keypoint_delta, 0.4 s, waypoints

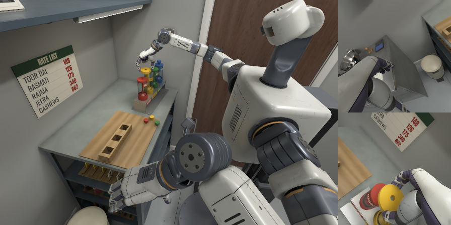R -117 434 1004, 1 100 0, -100 1 -4, 58, tips 15 11 124, 24 85 126, 6 83 125, -10 42 56, -22 42 51. L -34 404 192, 0 100 0, 100 0 -8, 96, tips 15 12 123, 21 -106 124, 4 -106 125, -13 -107 122, -28 -104 102. Base. Camera 1589, 4 61 79, 100 -7 0

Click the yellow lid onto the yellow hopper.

R507512575485501488515500514t502533493i498483498m500482496r500500500l500500500 L500500500 B500500500
